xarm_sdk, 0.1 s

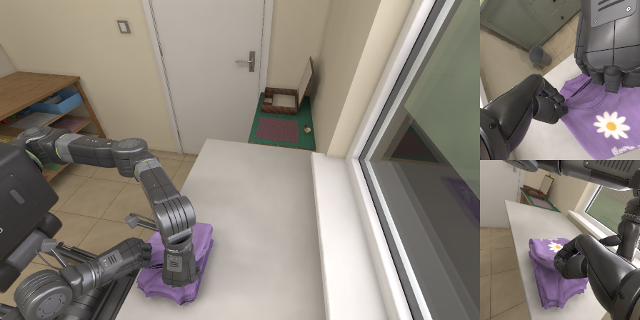R 442 5 146, 1 41 -91, 67 68 31, 0, tips 18 47 122, 21 61 127, 3 56 126, -13 49 122, -27 51 109. L 578 -7 148, 0 44 -90, 0 90 44, 0, tips 16 -33 124, 21 -48 125, 4 -47 125, -13 -47 122, -28 -49 109. Base. Camera 763 -232 749, -11 74 -66, 99 16 1
right.set_servo_cartesian([442.4, 5.3, 145.6, 161.3, -15.3, 140.7])
right.set_gripper_position(0)
right.move_thumb(17.9, 47.1, 121.7)
right.move_index(21.2, 61.4, 127.3)
right.move_middle(3.4, 56.5, 126.1)
right.move_ring(-12.6, 49.0, 121.6)
right.move_little(-27.2, 50.6, 109.2)
left.set_servo_cartesian([578.2, -7.1, 147.7, 153.7, 0.1, 179.9])
left.set_gripper_position(0)
left.move_thumb(15.9, -32.6, 124.4)
left.move_index(21.0, -48.0, 124.9)
left.move_middle(4.2, -46.8, 125.4)
left.move_ring(-12.7, -47.2, 121.8)
left.move_little(-27.9, -49.2, 109.4)
base.move(0.0, 0.0, 0.0)

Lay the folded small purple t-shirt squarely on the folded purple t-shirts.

right.set_servo_cartesian([441.8, -2.1, 131.0, 160.1, -16.5, 140.6])
right.move_thumb(21.3, 81.6, 98.8)
right.move_index(19.3, 29.9, 112.9)
right.move_middle(4.5, 43.1, 119.1)
right.move_ring(-12.6, 49.2, 121.5)
left.set_servo_cartesian([577.1, -16.6, 133.8, 151.7, 0.0, 179.3])
left.move_thumb(21.7, -77.9, 99.2)
left.move_index(17.9, -23.3, 111.2)
left.move_middle(5.3, -34.0, 117.2)
left.move_ring(-12.7, -47.9, 121.6)
left.move_little(-27.9, -49.1, 109.4)
base.move(0.0, 0.1, 0.0)
